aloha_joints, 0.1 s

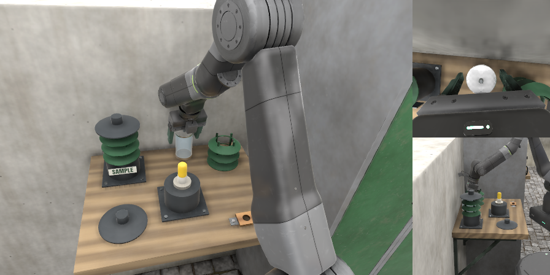R joints 9 38 83 -4 39 10, 628 -161 77, 33 -9 -94, -27 -96 0, 84. Torso joints 348. Camera 19 290 596, 61 -56 -56, -64 -77 6
[0.150, 0.669, 1.456, -0.067, 0.672, 0.170, 0.76, 0.348]

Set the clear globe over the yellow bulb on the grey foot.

[0.150, 0.669, 1.456, -0.067, 0.672, 0.170, 0.48, 0.348]
